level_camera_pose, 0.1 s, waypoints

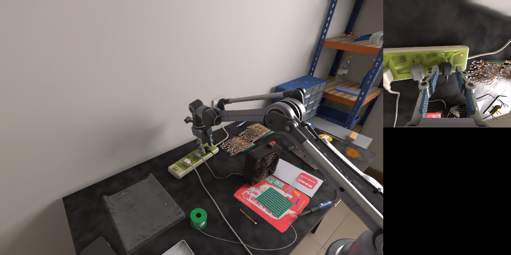R 69 596 767, 21 96 17, 69 -27 67, 40. Camera 658, 0 54 84, 100 0 0
R517649442521596517569473567040

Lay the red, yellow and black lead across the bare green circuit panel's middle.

R518646440521596517569473567040
